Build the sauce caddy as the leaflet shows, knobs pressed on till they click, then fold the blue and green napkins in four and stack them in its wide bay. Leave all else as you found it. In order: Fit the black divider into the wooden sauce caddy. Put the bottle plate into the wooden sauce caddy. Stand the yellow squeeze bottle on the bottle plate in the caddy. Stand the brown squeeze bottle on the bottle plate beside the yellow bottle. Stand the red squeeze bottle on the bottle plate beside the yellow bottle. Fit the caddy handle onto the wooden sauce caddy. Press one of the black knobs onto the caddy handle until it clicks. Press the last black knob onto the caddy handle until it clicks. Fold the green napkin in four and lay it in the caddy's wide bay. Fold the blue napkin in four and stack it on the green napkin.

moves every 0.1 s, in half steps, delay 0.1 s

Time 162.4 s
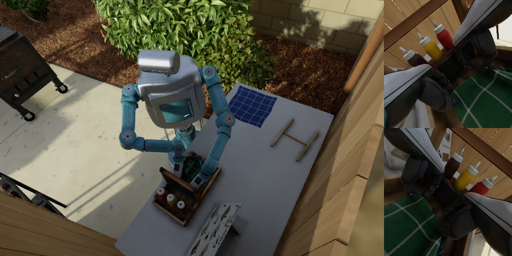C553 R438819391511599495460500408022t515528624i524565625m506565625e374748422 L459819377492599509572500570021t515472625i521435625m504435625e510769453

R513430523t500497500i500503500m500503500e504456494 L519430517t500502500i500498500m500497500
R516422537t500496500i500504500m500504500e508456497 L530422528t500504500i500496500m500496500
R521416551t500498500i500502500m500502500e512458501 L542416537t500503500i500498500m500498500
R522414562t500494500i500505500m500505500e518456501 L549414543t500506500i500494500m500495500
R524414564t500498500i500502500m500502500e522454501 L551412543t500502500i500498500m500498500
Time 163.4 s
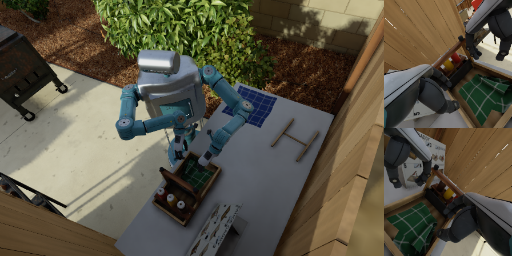C553 R447780415511599494460499408043t515518624i524576626m507576626e383721424 L478780394492599509572500570043t515482625i521424625m504424625e537756462

hold
R500500500
hold
hold
R519512489500494500500t500501500i500498500m500498500 L520502495498506498500t500497500i500501500m500501500
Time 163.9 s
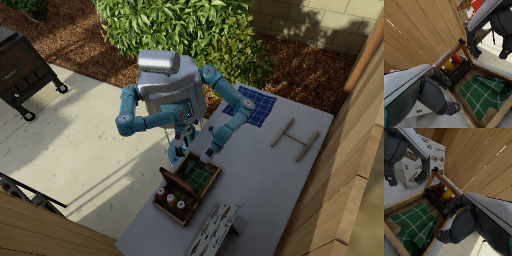C553 R448778416511599495460500408048t515516624i524578626m507578626e383719424 L479778395492599509572500570047t515484625i521422625m504422625e537756462

R539528479500488500500t500504500i500497500m500497500 L545504491494510496500t501491499i500504500m500503500
R564544466500480502500i500498500m500498500 L569504488490514493500t500494500i500505500m500505500
R581554457500474502500t501512498i499495499m500495498 L579506487489516491500t500495500i500505500m500505500
R591560452500472500500t500504500i500495500m500495500 L573506489491516491500t500497500i500505500m500505500
R591564450500472500500t500503500i500495500e550580507 L555504492492512493500t500497500i500504500m500505500
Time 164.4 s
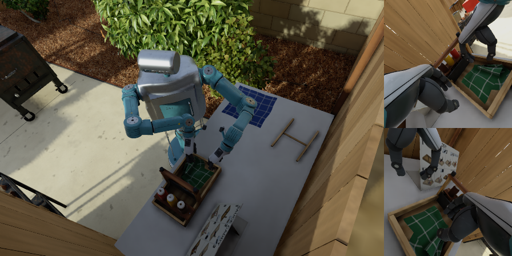C553 R465790407510599498477500403033t515524623i524573625m506573625e395728425 L495780392498600502580500560034t515477624i521428625m504428625e541755466

R579574457500474500500t500501501i500496500m500496501e543602511 L528502494t500497500i500505500m500505500
R558586468500480498500i500496500m500496500e533608514 L510500497498502498500t500494499i500504499m500502499
R533588482498488498500t500505499m500497499e519600517 Lt500499500i500501500m500502500
R512588493t500501500m500498500e507592518 Lt500496499i500503500m500502500
R504582498t500505499i500498499m500497499e501584520 Lt501491498i500506499m500504499
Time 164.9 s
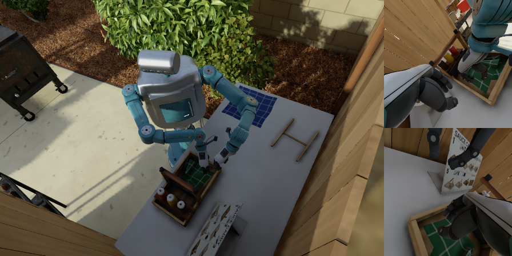C553 R478811400510600500492501400026t516527624i524567625m506568625e403753429 L499780391500600500582500558024t516472624i521433625m504433625e542754466

R500574500t501510498i499495499m500495499e499574522 Lt500501500i500500501m500499500
R500554500t500499500i500501500m500501500e499550518 Lm500499500
R500536500i500502501 Li500496501m500498501
R500524500m500503501
R500520500 L500502500
